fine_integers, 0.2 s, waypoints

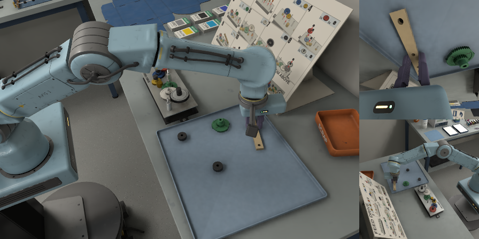R 686 -260 19, 1 0 -100, -94 33 -1, 17. Base. Camera 396 -674 589, 16 67 -73, 92 -36 -12
68615,-26044,1897,-18121,25552,-107,1694,0,0,0

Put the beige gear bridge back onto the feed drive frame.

68616,-26045,3097,-18124,25556,-96,985,-10,0,0
